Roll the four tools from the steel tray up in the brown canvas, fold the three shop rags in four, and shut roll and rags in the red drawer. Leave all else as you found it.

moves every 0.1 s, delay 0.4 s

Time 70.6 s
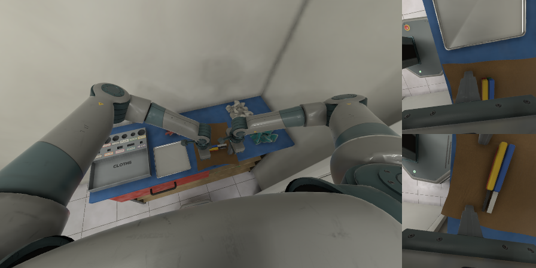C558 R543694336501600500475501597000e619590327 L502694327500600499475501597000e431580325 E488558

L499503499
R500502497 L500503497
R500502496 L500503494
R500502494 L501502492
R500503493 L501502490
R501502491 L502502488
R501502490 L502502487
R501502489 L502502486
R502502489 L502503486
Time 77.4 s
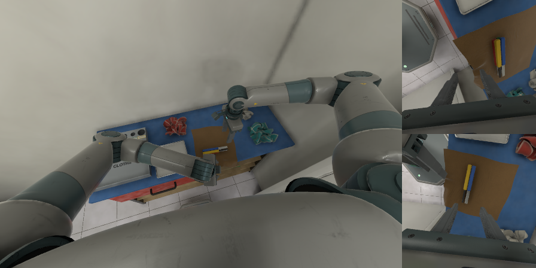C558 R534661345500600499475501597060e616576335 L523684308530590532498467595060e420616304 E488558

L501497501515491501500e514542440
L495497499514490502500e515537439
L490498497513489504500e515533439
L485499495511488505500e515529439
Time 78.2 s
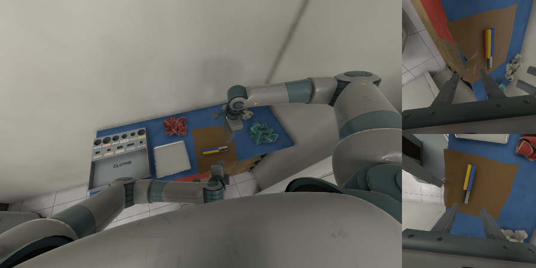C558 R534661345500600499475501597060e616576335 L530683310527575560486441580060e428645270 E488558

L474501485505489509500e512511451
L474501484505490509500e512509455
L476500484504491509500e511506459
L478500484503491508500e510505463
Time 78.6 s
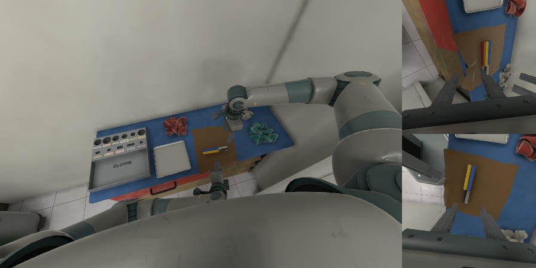C558 R534661345500600499475501597060e616576335 L523683308512570570481432571060e432652252 E488558

L480499485502492507500e509503468
L483499487502493506500e508502473
L485499489501495506500e506501479
L489500491501496504500e505501484
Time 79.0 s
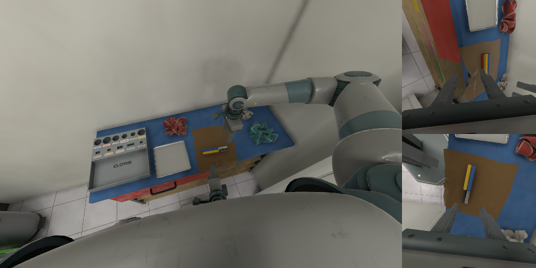C558 R534661346500600499475501597060e616576335 L515684304497567574480427565060e436655237 E488558

L492500494e503501490
hold
L497499497500499501500
hold
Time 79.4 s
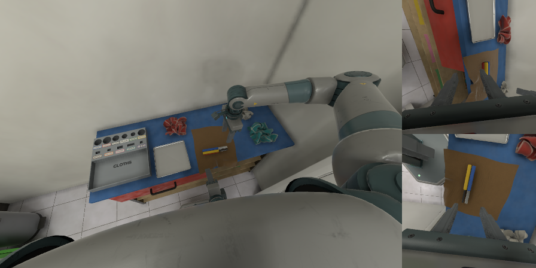C558 R534661346500600499475501597060e615576335 L510684300487565575480424562060e438656228 E488558

hold
hold
hold
R497499497499500501500
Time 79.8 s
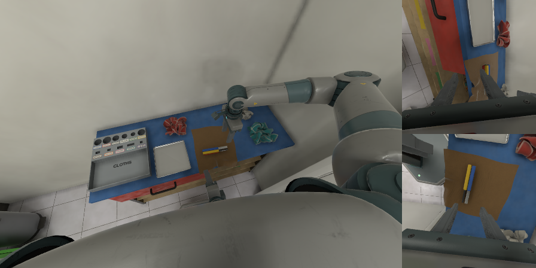C558 R534661346500600499475501597060e615576335 L508684299484564575481424562060e439656225 E488558

R489499492497499503500
R477498484495498508500
R461495474491496514500e495506501
R446490465488495520500e495507501
R432483457485495526500e494508501
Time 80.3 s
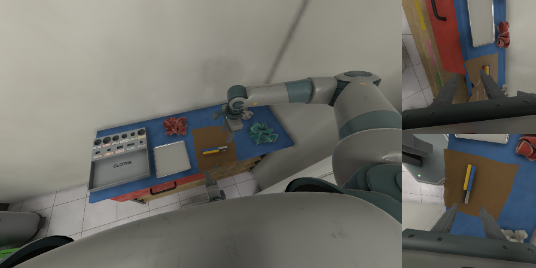C558 R534661346500600499475501597060e615576335 L508684298483564575481424562060e439656225 E488558

R421473451483496531500e493513500
R412461448481497536500e492514500
R408447448480499540500e492516499
R407434453479501542500e492517499
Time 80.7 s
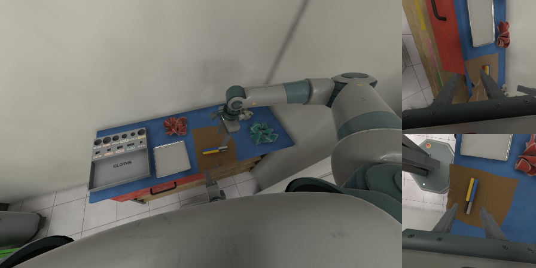C558 R524660339488599491472506596060e614577335 L508684298483564575481424562060e439656225 E488558

R411422461479504543500e492519498
R417415472480508543500e491520497
R427411484481511541500e492520496
R438413496482514538500e493520495
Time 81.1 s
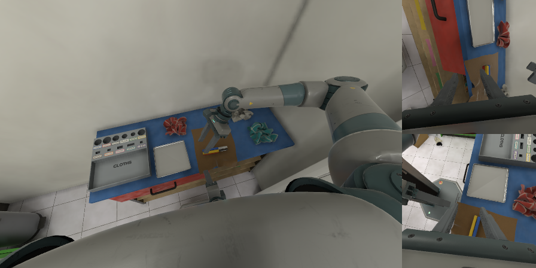C558 R499651324457586472465512593060e611581336 L508684298483564575481424562060e439656225 E488558

R449418506484515533500e493519495
R460427513485515528500e493518495
R469439517487514523500e494518495
R478452517489513519500e495514496
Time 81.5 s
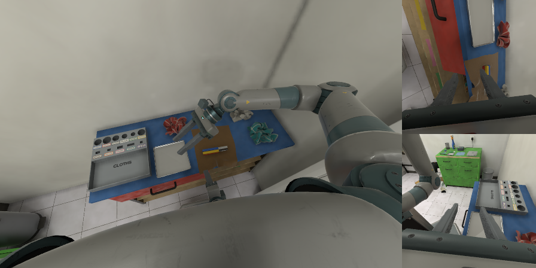C558 R473627314424552460463516592060e608586336 L508684298483564575481424562060e439656225 E488558

R485465515492511514500e496512496
R491477510495507509500
hold
R497494501499502502500
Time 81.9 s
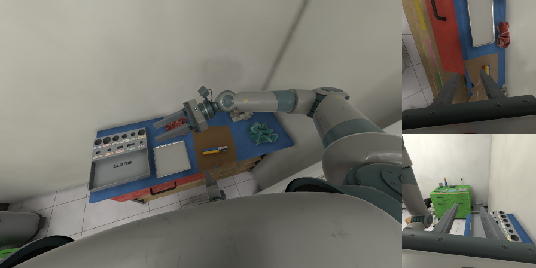C558 R459604317407519467471521593060e606591335 L508684299483564575481424562060e439656225 E488558

hold
hold
hold
hold
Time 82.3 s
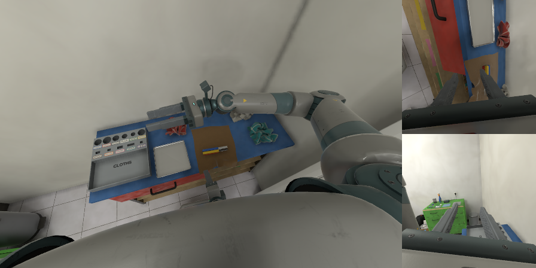C558 R456595321403505475477525594060e605593334 L508684298483564575481424562060e439656225 E488558

R499499499
R499498500499500500500
R497497502498502500500
R496495506496504501500
R494492510494506502500
R492490516491509502500
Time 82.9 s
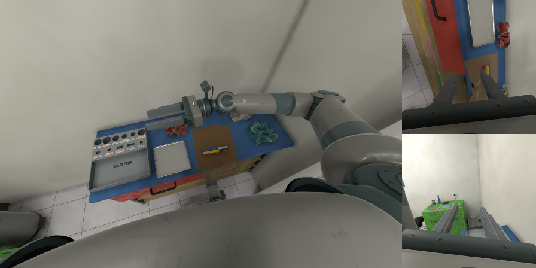C558 R456595321403505476478525594060e605593334 L508684298483564575481424562060e439656225 E488558

R491488521488511503500
R491486527486514504500
R492485532484516505500
R494484538482518505500e495483510
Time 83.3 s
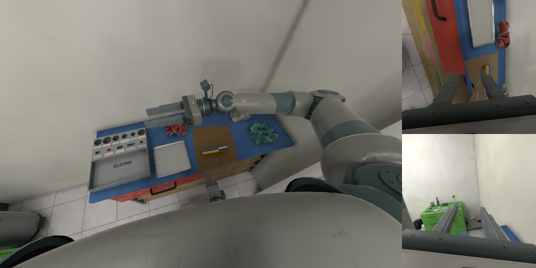C558 R455593323402503479481528594060e605593335 L508684298483564575481424562060e439656225 E488558

R497485542481519506500e495480511
R501485547480521507500e495477512
R506487550479523508500e495476512
R511488553479524509500e495474512
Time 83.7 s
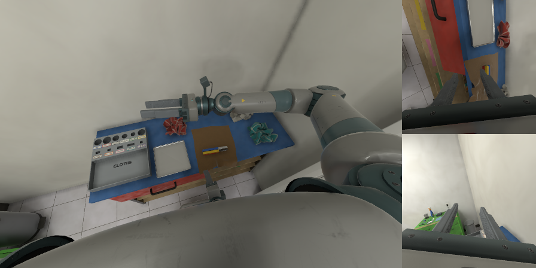C558 R452590331400497492491540591060e604589337 L508684298483564575481424562060e439656225 E488558

R517489555479525510500e494474511
R523490555481525511500e494474510
R528491554482525512500e495475509
R533491552484525513500e495474509
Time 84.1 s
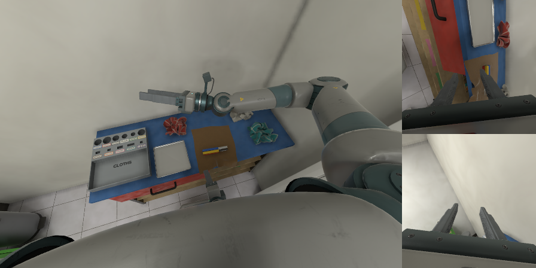C558 R452585345401491514506559581060e602583340 L508684298483564575481424562060e439656225 E488558

R538491550486525513500e494475508
R541492546488524513500e494474508
R542492541490523512500e496475507
R542492536492521512500e496477506
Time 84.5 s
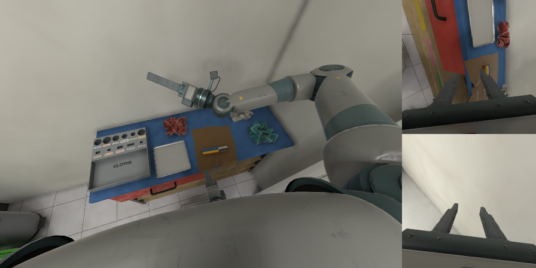C558 R458582362410486542517576563060e601575343 L508684298483564575481424562060e439656225 E488558

R540492530494519511500e495480505
R537493525495517510500e495484504
R532493519496514509500e496487503
R526494514497512507500e497489503
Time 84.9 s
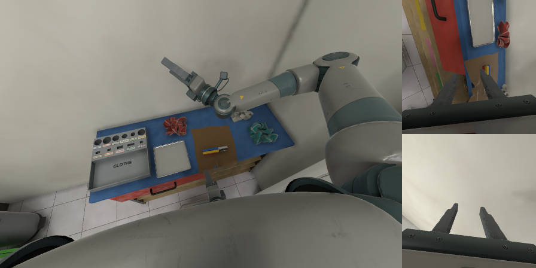C558 R470580377426482565519586546060e600567346 L508684298483564575481424562060e439656225 E488558

R519494510499509505500e498493502
Re499497501
R505497502
hold
